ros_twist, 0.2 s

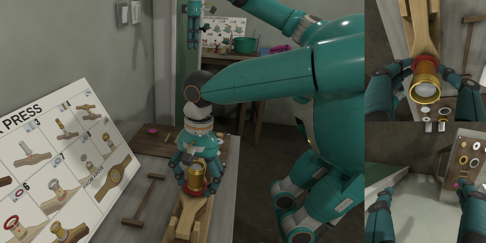R 524 -174 295, 0 0 -100, 0 100 0, 126, tips 0 -75 146, 12 74 147, -12 74 147. L 501 388 70, 0 0 -100, 94 -33 0, 51, tips 0 34 145, 12 -33 147, -12 -34 147. Camera 518 863 473, 3 -89 -45, -100 -5 2

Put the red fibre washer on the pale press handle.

right_twist: {linear: {x: 0.000, y: 0.000, z: 0.000}, angular: {x: 0.00, y: 0.00, z: 0.00}}
right_gripper: {position: 0.126}
right_thumb: {thumb_x: 0.000, thumb_y: 0.000, thumb_z: 0.000}
right_index: {index_x: 0.000, index_y: 0.000, index_z: 0.000}
right_middle: {middle_x: 0.000, middle_y: 0.000, middle_z: 0.000}
left_twist: {linear: {x: 0.000, y: 0.000, z: 0.002}, angular: {x: 0.00, y: 0.00, z: 0.00}}
left_gripper: {position: 0.036}
left_thumb: {thumb_x: 0.000, thumb_y: 0.010, thumb_z: 0.000}
left_index: {index_x: 0.000, index_y: -0.011, index_z: 0.000}
left_middle: {middle_x: 0.000, middle_y: -0.011, middle_z: 0.000}
